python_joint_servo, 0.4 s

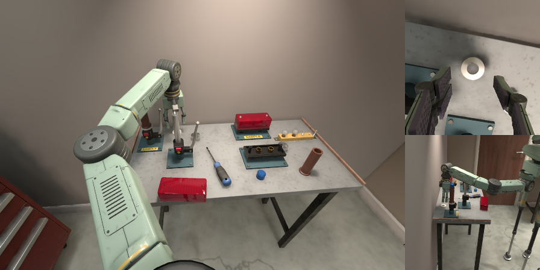R joints -26 95 79 64 93 98 142, 879 -69 893, 8 0 -100, 0 -100 0, 60. Torso joints 606. Base. Camera 238 -23 1345, 74 -20 -65, -27 -96 0
arm.servo_j([-0.453, 1.662, 1.385, 1.124, 1.617, 1.713, 2.470])
arm.gripper.move(0.060)
torso.move(0.606)
base.move(0.000, 0.000, 0.000)

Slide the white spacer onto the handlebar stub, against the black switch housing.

arm.servo_j([-0.457, 1.605, 1.425, 1.136, 1.650, 1.652, 2.468])
arm.gripper.move(0.056)
